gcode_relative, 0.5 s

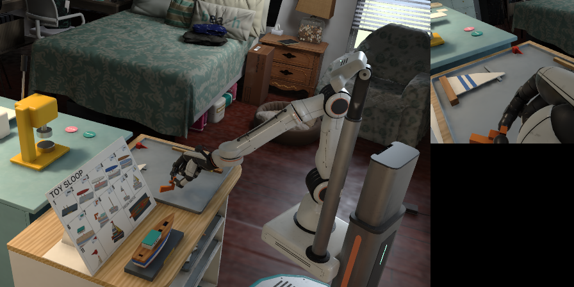R 498 386 66, 27 56 -79, 90 -43 0, 0, tips 24 51 154, 26 79 157, 9 64 89, -14 61 79, -31 59 72. Base. Camera -617 1375 1070, 59 -65 -48, -70 -71 9

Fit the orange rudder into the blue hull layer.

G91 G1 X5.6 Y-4.0 Z17.7 A2.9 B2.5 C-6.9 S0.0
